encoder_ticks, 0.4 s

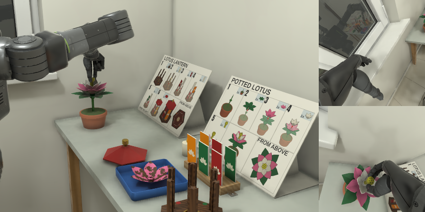R joints 104 41 -113 77 -104 52 -131, 637 -270 216, 0 0 -100, 100 -8 0, 21, tips 15 29 124, 24 65 125, 6 66 124, -10 41 65, -21 39 58. L joints 91 61 -60 126 74 -97 59, 411 237 356, 0 0 -100, -100 0 0, 96, tips 15 12 123, 21 -106 124, 4 -106 125, -13 -107 122, -28 -104 102. Torso joints 332. Camera -967 -557 591, 95 0 -30, 0 -100 0
3235,2510,766,2922,860,2636,563,21,15,29,124,24,65,125,6,66,124,-10,41,65,-21,39,58,3084,2740,1366,3480,2894,940,2724,96,15,12,123,21,-106,124,4,-106,125,-13,-107,122,-28,-104,102,332

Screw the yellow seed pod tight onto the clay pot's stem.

3220,2347,756,2800,798,2965,1104,5,17,47,118,22,55,123,6,59,122,-9,40,61,-20,39,56,3084,2739,1366,3479,2894,939,2724,96,15,12,123,21,-106,124,4,-106,125,-13,-107,122,-28,-104,102,332
